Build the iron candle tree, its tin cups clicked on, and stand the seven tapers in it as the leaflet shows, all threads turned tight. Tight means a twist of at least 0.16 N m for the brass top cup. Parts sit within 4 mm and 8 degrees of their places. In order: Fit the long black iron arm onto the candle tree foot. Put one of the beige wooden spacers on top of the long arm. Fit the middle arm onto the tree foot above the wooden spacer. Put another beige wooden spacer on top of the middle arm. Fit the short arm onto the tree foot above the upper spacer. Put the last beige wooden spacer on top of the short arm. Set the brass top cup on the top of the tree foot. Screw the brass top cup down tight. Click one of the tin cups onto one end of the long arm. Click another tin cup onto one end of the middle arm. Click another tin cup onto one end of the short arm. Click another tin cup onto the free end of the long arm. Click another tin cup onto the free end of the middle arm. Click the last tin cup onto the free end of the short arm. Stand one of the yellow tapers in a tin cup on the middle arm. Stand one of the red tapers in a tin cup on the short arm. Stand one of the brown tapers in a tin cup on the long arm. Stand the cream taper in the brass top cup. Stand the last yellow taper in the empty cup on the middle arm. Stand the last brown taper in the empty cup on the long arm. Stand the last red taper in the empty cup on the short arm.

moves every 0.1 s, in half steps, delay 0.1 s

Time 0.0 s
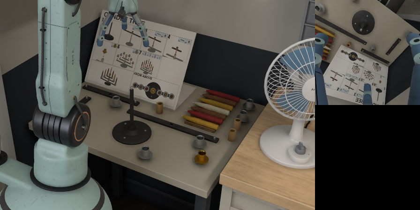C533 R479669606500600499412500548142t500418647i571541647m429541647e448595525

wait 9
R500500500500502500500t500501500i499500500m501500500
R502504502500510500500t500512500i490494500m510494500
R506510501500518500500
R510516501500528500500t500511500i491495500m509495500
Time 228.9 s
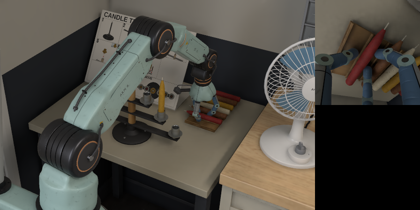C533 R548755625506599512548487587033t500473646i520511647m479512647e501645559

Rt500504500m505497499
Rt500499500i497498498m502498499
Rt500502499i491494496m505496497
Rt500503499i490493496m506495497
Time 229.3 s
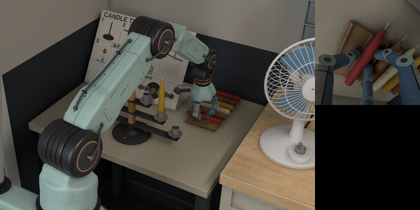C533 R548755625507599512548486587027t500477646i519511647m483511647e501645559

Ri493495497m505496497
Rt500504499m504497498
hold
hold
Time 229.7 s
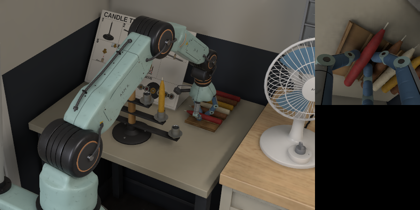C533 R548755625507599512548486587020t500477645i512509645m486509645e501645559

R500480500
R498452500502502500500
R484430501510510499500t500505498i497496498m503497498
R468424503518518500500t500506498i496496498m504496498
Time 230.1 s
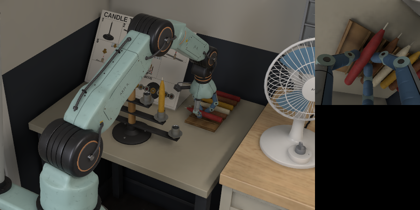C533 R548751625507599513549486586019t500477646i512509645m487509645e500642557

R458430504524522500500t500507498i495495497m505496497
R456448502526524502500t500508497i494495496m505495497
R456458502526526502500t500509497i493494496m506495497
R454458500526526502500t500510496i493493496m506494497
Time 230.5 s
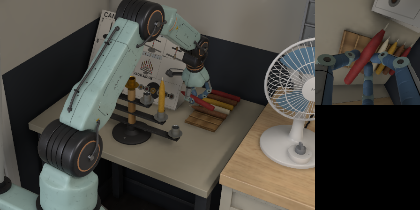C533 R540736626510596528561472574016t500477646i510508644m490508644e492627550

R454458498526524502500
R454460498526526502500t500511495i496493497
R454460500526526502500
R454460500526524502500
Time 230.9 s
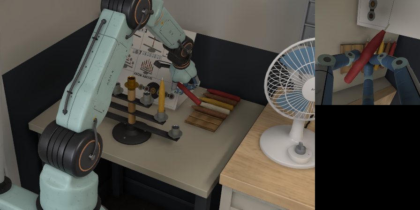C533 R530727627517588544574459553014t500477646i507508643m492507643e484616542

R452460499526524502500t500511496i497492498m503494498
R454462498526524502500
R454460498528524501500
R452460499528522501500t500512495i497492496m502493497
